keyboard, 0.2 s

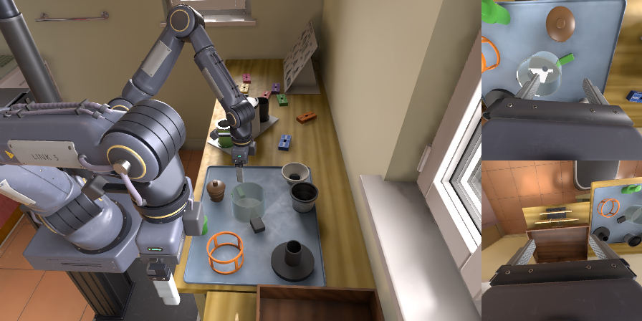R -111 431 282, 0 100 0, 7 0 100, 110. L -26 759 843, -1 100 1, 19 -1 98, 86. Base. Camera 909, -3 65 76, 100 5 0

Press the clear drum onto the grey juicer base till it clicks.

L> d6 f15 s35 e4
